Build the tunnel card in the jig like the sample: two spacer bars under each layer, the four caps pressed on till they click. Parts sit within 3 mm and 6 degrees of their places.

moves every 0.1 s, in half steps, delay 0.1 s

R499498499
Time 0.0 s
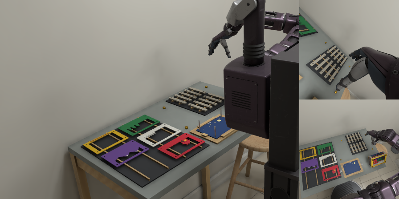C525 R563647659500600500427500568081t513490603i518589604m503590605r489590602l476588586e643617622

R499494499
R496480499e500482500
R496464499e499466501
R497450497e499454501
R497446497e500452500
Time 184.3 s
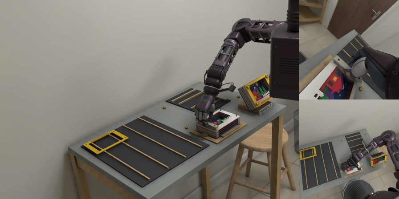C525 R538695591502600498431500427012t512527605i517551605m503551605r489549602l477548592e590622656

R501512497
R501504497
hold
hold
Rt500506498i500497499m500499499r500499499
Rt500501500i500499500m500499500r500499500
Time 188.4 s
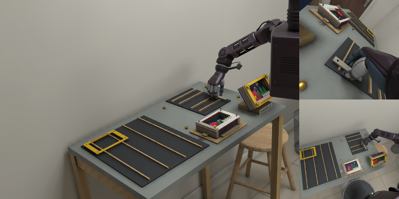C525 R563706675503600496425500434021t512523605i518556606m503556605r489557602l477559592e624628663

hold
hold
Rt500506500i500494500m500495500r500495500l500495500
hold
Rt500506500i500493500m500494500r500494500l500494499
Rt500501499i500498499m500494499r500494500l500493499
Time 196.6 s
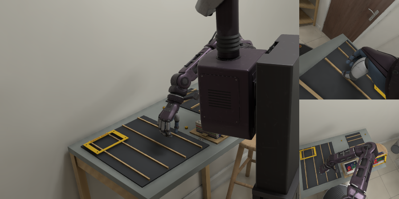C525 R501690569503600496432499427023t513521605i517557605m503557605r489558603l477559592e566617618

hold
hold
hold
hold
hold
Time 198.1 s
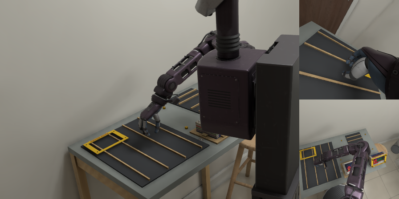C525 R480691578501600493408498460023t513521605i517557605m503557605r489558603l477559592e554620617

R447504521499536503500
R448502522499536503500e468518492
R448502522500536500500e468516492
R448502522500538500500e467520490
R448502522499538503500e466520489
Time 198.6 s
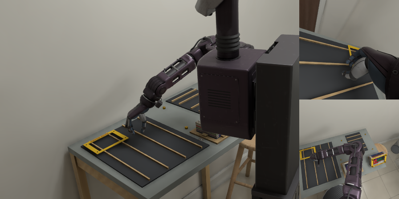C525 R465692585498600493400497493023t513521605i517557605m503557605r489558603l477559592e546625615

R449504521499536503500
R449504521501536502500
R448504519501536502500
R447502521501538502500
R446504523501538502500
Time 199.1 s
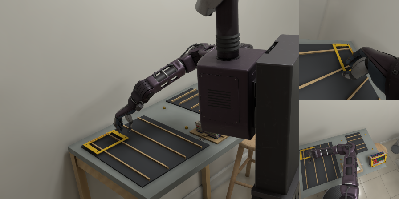C525 R451693591494600493404496526023t513521605i517557605m503557605r489558603l477559592e536631611

R444504524501536502500
R443504523499536503500
R443506523499536503500e445510467
R442508524501536502500e440510460
R437508524501536502500e435510452
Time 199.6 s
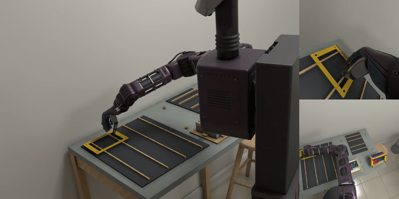C525 R436695598491599495418496557023t513521605i517557605m503557605r489558603l477559592e523635604

R439514523501534502500e434512443
R445518522504532502500
R467514512503520501500
hold
R500498500501500502500
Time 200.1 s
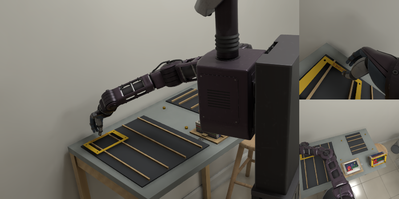C525 R422699604490599498437495578023t513521605i517557605m503557605r489558603l477559592e507638590

hold
R501502497
R501516497
R502528499
R502532499501500502500
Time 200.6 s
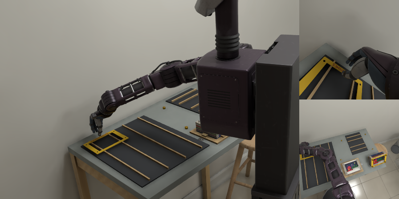C525 R422700604489599498437494578023t513521605i517557605m503557605r489558603l477559592e507639590

R502528499
R502516496
hold
hold
hold
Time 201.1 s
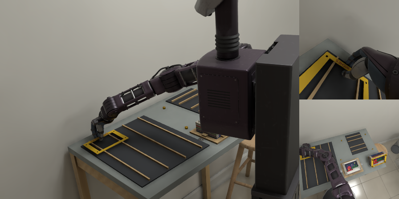C525 R422706604488599499437494578023t513521605i517557605m503557605r489558603l477559592e507642587

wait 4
R502498499t500505500i500495500m500495500r500494500l500495500
hold
Rt500505500i500494500m500495500r501494499l500494500
Rt500505500i500494500m501495500r501493499l501494500
Rt500505500i500494500m500495500r500494500l501494500
Rt499500500i500497500m500495500r500495500l500494500
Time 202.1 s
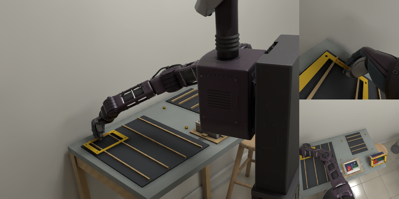C525 R423706604488599499437493578011t513527605i517550606m503551605r490550602l477552592e507642588

Rt500503499i500497499m500499500r500499500l500494500
Rt500509497i500496498r500498499
Rt501514496i500494498m500500499
Rt501515495i500492497m500498498
R501488497m500497498
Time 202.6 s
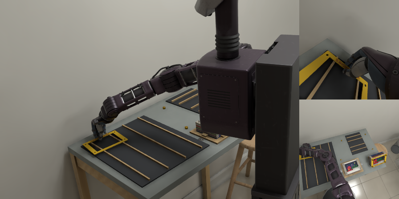C525 R422706604488599499437494578009t513527605i518549606m503549605r489547602l477544592e507642587

R501470497t500513496
R501452497i499491497r501498499
R502442499
R501450497
R501474497
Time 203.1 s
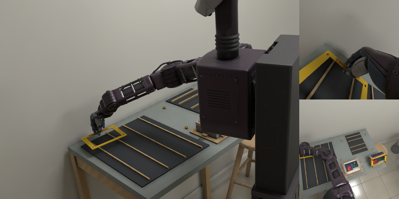C525 R422697604488599499437493578008t513528605i518549606m503549605r490547602l477544592e508638591

Re499490503
hold
hold
hold
B499497500
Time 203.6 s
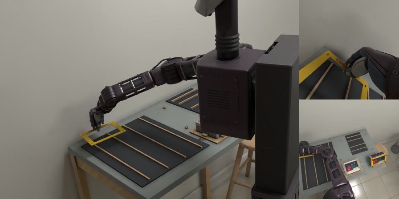C525 R422694604488599499437493578008t513528605i517549606m503549605r490547602l477544592e508636592

B496490500
B491480500
B486469500
B482459500
B480452500
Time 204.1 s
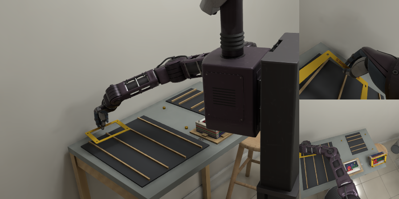C525 R429695608489599499437493578008t513528605i517549606m503549605r490547602l477544592e516636597

B477445500
B475442500
B474440500
B474439500
B475441500
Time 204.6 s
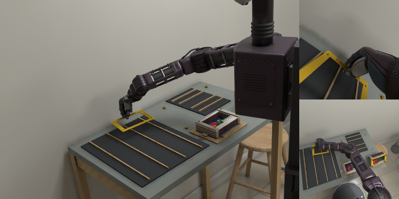C525 R455694627488599499437493578008t513528605i517549606m503549605r490547602l477544592e541636616

B476445500
B479451500
B482459500
B486469500
B491479500
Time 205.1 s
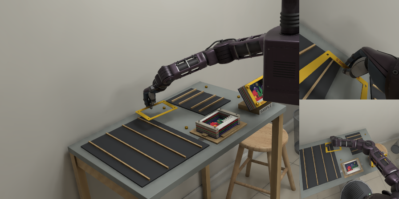C525 R481694645488599499437493578008t513528605i517549606m503549605r490547602l477544592e566636633

B496489500
Rt499513496m501498500
hold
hold
hold
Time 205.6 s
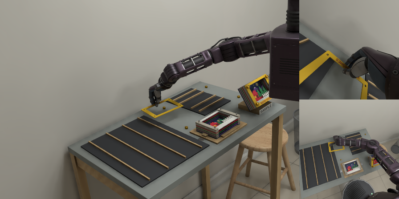C525 R485694648488599499437493578009t513528605i517549606m504549605r490547602l477544592e571636637

R506496498500498500500
R516490487500484500500
R526486478500470500500
R536486474500462500500
R537488473500460500500
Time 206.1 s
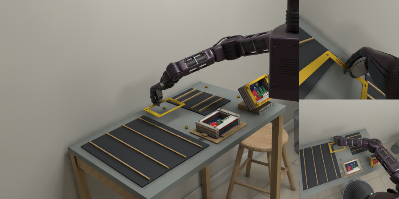C525 R488693647489599498429493570009t513527605i517549606m504549605r490547602l477544592e576635641

R535492473500460500500
R533494474500462500500
R533494474498462501500e537482528
R532494476498460501500e535484525
R531496478500460500500e529488519
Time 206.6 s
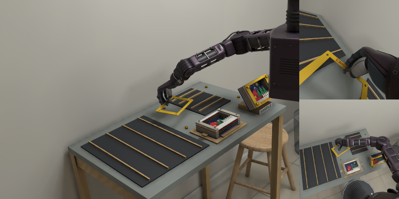C525 R497691640489599494409493541009t513527605i517549606m504549605r490547602l477544592e587632650

R532496476500462500500e528486517
R530496476500462500500e521484515
R530496476500462500500e519478514
R529496479498462501500e518480512
R529496479498460501500
